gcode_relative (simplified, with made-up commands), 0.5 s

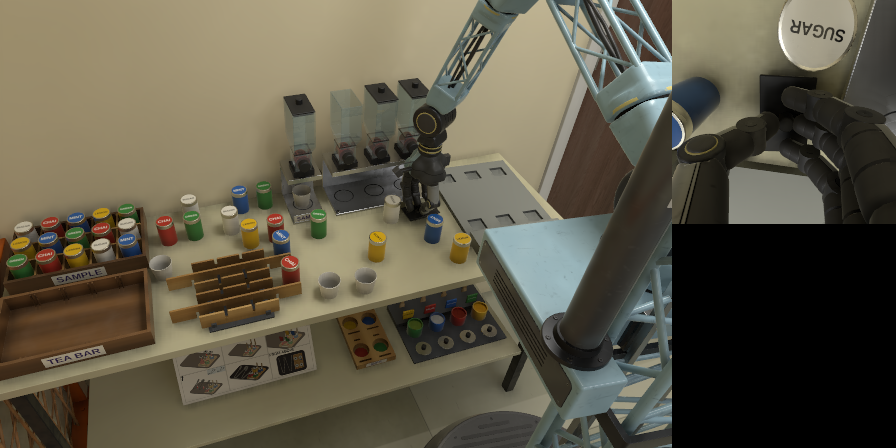R 655 141 43, 0 0 -100, 98 18 0, 13, tips 0 -17 175, 30 6 176, 0 19 178, -30 6 176. Base. Camera -402 600 962, 73 -15 -66, -19 -98 1

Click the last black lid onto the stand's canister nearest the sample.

G91 G1 X0.0 Y-0.1 Z71.4 A0.1 B0.3 C0.0 S0.0
M100 (thumb) 0.0 -0.6 1.1
